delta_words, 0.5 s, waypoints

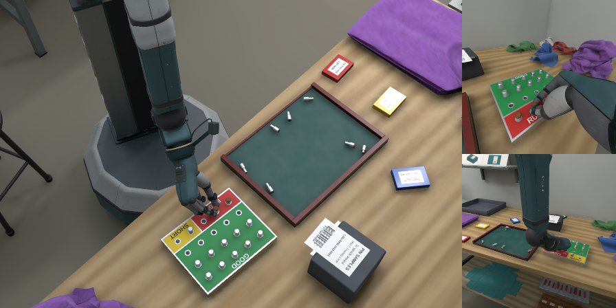R -54 1094 550, 55 82 -18, -29 -2 -96, 1, tips 14 34 125, 16 57 126, 6 44 66. Camera 1133, -1 84 54, 100 1 0

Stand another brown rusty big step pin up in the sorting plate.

R down 3 tipaway 0 close 1t500502499i500498500m500500500
